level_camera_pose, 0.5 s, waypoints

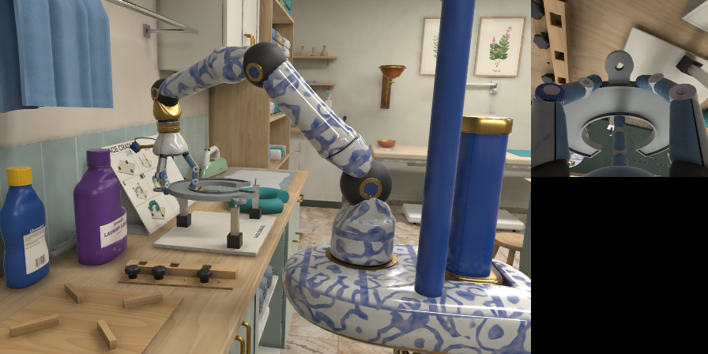R -243 268 1154, 6 100 0, 34 -2 94, 59, tips 0 -34 145, 28 16 146, -40 23 147. Base. Camera 452, 0 20 98, 100 -2 0
R439567539506600500534498594059t500500500i500500500m500500500 B500500500

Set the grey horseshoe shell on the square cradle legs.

R446567575507600499558497581044t499504499i488502498m521490494
